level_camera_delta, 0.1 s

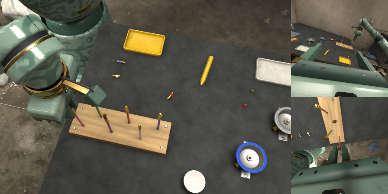R -152 490 189, 1 100 0, -16 0 -99, 14. L 151 386 624, -18 10 -98, -98 -6 18, 110. Camera 627, 0 92 40, 100 0 0

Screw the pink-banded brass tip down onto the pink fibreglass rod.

R500499500500548499496 L500500500
